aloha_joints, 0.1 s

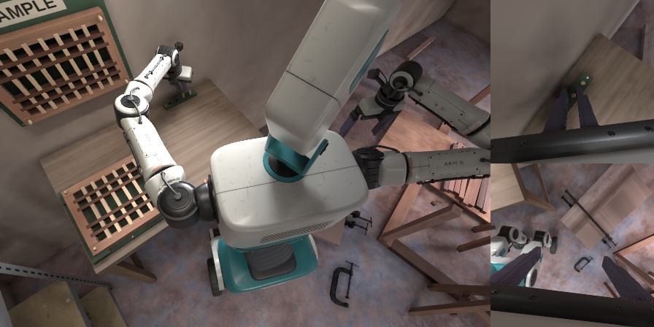R joints 46 117 -22 138 -57 94 -146, 225 -370 1039, 0 0 -100, 0 -100 0, 128. L joints 89 22 -102 49 95 -61 7, 703 192 865, 32 -12 -94, -35 -94 0, 18. Torso joints 337. Base. Camera -162 194 1729, 45 -19 -87, -24 -97 9
[1.561, 0.376, -1.776, 0.851, 1.657, -1.061, 0.126, 0.14, 0.805, 2.038, -0.375, 2.409, -1.001, 1.635, -2.554, 1.00, 0.337, 0.000, 0.000, 0.000]

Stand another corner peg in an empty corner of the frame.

[1.554, 0.377, -1.776, 0.848, 1.653, -1.054, 0.122, 0.14, 0.805, 2.038, -0.374, 2.409, -1.001, 1.635, -2.553, 1.00, 0.337, 0.000, 0.000, 0.000]
